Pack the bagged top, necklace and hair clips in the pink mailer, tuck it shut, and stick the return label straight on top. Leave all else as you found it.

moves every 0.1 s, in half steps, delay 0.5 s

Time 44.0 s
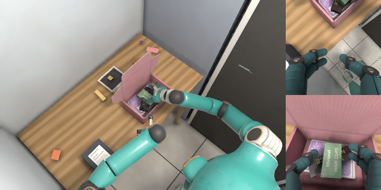C562 R513779399447570548557488581066t500458646i512540646m488542647e610772371 L510762333492595531600507506026t500522645i512479646m488479646e462714265

L500500500500498500500e539582516
L500500500e532558513
Le515526506
hold
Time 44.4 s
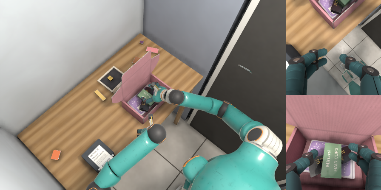C562 R513779399447570548557488581066t500458646i512540646m488542647e610772370 L511761333492595531600506506026t500522645i512479646m488479646e466733268

hold
hold
R508478512500492500500t500503500i500497501m500498500 L490498520506508500500e487486490
R519452523500480500500t500511500i500489501m500489500 L477494542512516498500e473468481
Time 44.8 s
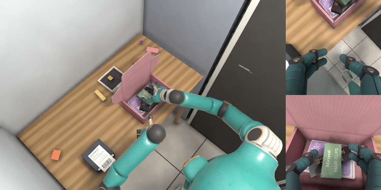C562 R513779399447570548557488581066t500458646i512540646m488542647e610772370 L511762333492595530600506507026t500522645i512479646m488479646e472746270

R529432535500470500500t500512500i500488500m500488500 L464486559516524498500e465452475
R534426544500466500500t500512500i500488500m500488500 L455478568520528497500e472464478
R536426549502464501500t500512500i500489500m500487500 L447466574524528499500e483480484
R537428553504462501500t500504499i500497499m500497499 L441456573525526501500e492490493
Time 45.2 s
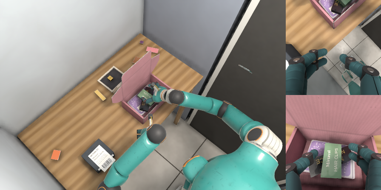C562 R513777400446570547555488582065t500458646i512540647m488541647e611771372 L510761335492594532600506504026t500522645i512479646m488479646e471744270

R535432557506462500500t500503500i500497500m500496500 L438452570526524504500e498496499
R531440558508464501500t500503499i500497499m500497499 L437452565526522504500e501494503
R526450558508464501500t500507499i500494499m500493499 L434454564526520506500
R523454561508464501500t500501500i500499500m500499500 L429458564526518510500
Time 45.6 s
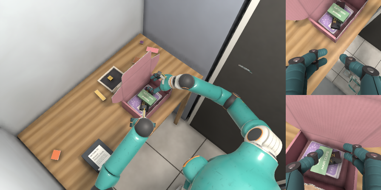C562 R520762408436570533534487593037t500473646i512526647m488527647e620761380 L500757350501589546599506486026t500522645i512479646m488479646e466737266

R517466561510464502500t500504499i500497499m500496499 L428482562528516516500
R512474556510464502500t500499501i500500501m500500501 L428500557528516516500
R506484554511464500500 L438518542523512513500
R500492554513464499500t500498501 L457524528517506511500
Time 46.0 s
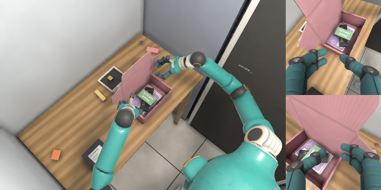C562 R527749420429568517506482598027t500478645i512522646m488522646e626750386 L486746365508579561595513471026t500522645i512479646m488479646e465734266

R494506552513466499500 L477520515510502508500
R490512548511468500500
R490516537509472499500
R492516525509480499500
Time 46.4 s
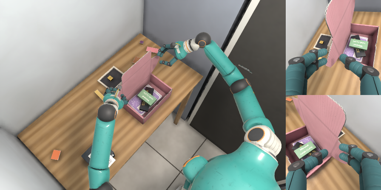C562 R529742433425566501479475595025t500479645i512521647m488521647e621741389 L471744377509567574589528464026t500522645i512479646m488479646e466736267

R497510514505490498500
hold
hold
hold
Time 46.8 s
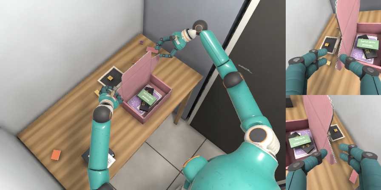C562 R527744442426567487456468584026t500478646i512521647m488521647e609732391 L468747379507564577588533465026t500522645i512479646m488479646e467738266

R500516500502500501500 L502512501
R500534500 L502524501t500496500i500503500m500504500
R501550498 L502532501498502499500i500504500
R498554499t500504500i500496500m500496500 L502534501t500498500i500501500m500501500
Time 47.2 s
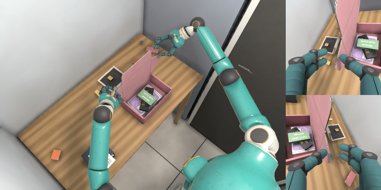C562 R527745443428567485452467581026t500478646i512521647m488521647e606729391 L468747379507564577588533465026t500522645i512479646m488479646e467738266

R498558499t500504499i500496499m500496499 L501538498t500493498i500505499m500505499
R500556500t500503500i500497500 L500536500t500498500i500501500m500501500
R502548501t500505499i500496499m500495499 L500530500t500493497i500506498m500506498
R502540501t500509497i500492498m500492498 L500526500t500502501i500500501m500500501
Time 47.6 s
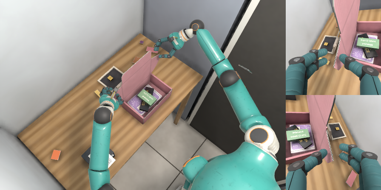C562 R527752443428567485452466581026t500478646i512521647m488521647e607733391 L468751379507564576587533464021t500519645i512481646m488481646e467740266

R500522500t500500501i500499500m500500501 L500516500m500499501
Rt500497501i500502501m500502501
hold
Rt500503500i500497500m500496500 Lt500496500i500505500m500504500
